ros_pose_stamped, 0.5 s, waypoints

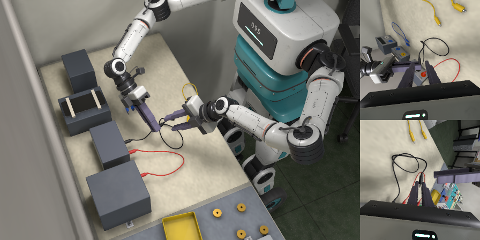R 518 -9 104, -24 67 -71, -24 66 71, 11. L 466 21 139, 46 -55 -70, -31 63 -71, 36. Base. Camera 874 779 1354, -29 -50 -81, -88 48 2
right_pose: {position: {x: 0.5178, y: -0.0086, z: 0.1044}, orientation: {x: 0.158, y: -0.910, z: -0.378, w: 0.067}}
right_gripper: {position: 0.0107}
left_pose: {position: {x: 0.4664, y: 0.0209, z: 0.1391}, orientation: {x: -0.242, y: 0.889, z: -0.353, w: 0.163}}
left_gripper: {position: 0.0359}
base: {forward: 0.0000, left: 0.0000, turn_left: 0.000}

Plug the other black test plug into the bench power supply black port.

right_pose: {position: {x: 0.5177, y: -0.0091, z: 0.1031}, orientation: {x: 0.158, y: -0.910, z: -0.377, w: 0.067}}
right_gripper: {position: 0.0000}
left_pose: {position: {x: 0.4876, y: -0.0093, z: 0.1054}, orientation: {x: -0.205, y: 0.895, z: -0.355, w: 0.176}}
